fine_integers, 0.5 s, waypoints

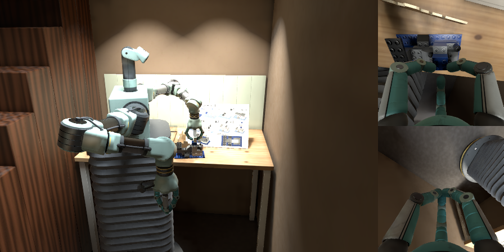R 148 -518 170, 1 -1 -100, 14 99 0, 0, tips 0 -6 146, 7 6 146, -6 6 147. L 375 248 102, 1 0 -100, 91 41 1, 24, tips 0 21 133, 17 -10 133, -17 -10 132. Base. Camera 107 -1402 810, 13 93 -34, 99 -14 -1
14844,-51821,16989,2152,31273,-78,0,0,-558,14645,700,587,14616,-620,573,14667,37540,24806,10186,17078,26295,40,2438,0,2080,13254,1712,-978,13255,-1730,-1015,13247,0,0,0

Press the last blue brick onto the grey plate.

14869,-51843,16984,2102,31245,-117,0,0,-250,14472,329,362,14405,-198,308,14434,37496,25276,10140,17124,26352,-110,838,0,1320,13262,963,-492,13262,-980,-575,13257,-62,14,-1
